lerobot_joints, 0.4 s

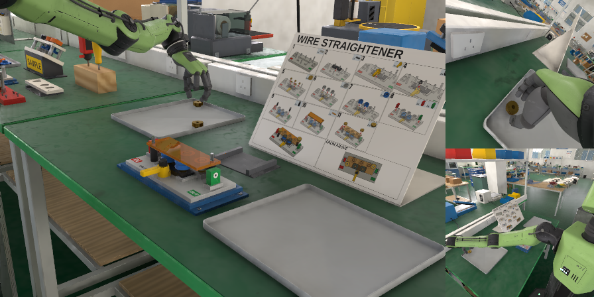R joints 41 50 36 -103 107, 366 -687 40, 0 0 -100, -86 -51 0, 42, tips 15 18 124, 24 75 126, 6 75 125, -10 40 66. Torso joints 656. Base. Camera -1037 -208 423, 87 -35 -35, -37 -93 1
{"j1.pos": 41.5, "j2.pos": 50.4, "j3.pos": 36.5, "j4.pos": -102.8, "j5.pos": 106.8, "grip.pos": 44, "thumb_x.pos": 15.1, "thumb_y.pos": 18.4, "thumb_z.pos": 124.3, "index_x.pos": 23.7, "index_y.pos": 75.3, "index_z.pos": 125.8, "middle_x.pos": 6.4, "middle_y.pos": 75.2, "middle_z.pos": 125.5, "ring_x.pos": -9.9, "ring_y.pos": 40.3, "ring_z.pos": 66.1, "t1.pos": 656.2, "forward.pos": 0.0, "left.pos": 0.0, "turn_left.pos": 0.0}

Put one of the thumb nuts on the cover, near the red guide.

{"j1.pos": 40.6, "j2.pos": 49.7, "j3.pos": 34.4, "j4.pos": -98.2, "j5.pos": 105.5, "grip.pos": 44, "thumb_x.pos": 15.0, "thumb_y.pos": 18.7, "thumb_z.pos": 124.6, "index_x.pos": 23.7, "index_y.pos": 75.5, "index_z.pos": 125.9, "middle_x.pos": 6.4, "middle_y.pos": 75.0, "middle_z.pos": 125.5, "ring_x.pos": -9.9, "ring_y.pos": 40.3, "ring_z.pos": 65.5, "t1.pos": 656.2, "forward.pos": 0.0, "left.pos": 0.0, "turn_left.pos": 0.0}
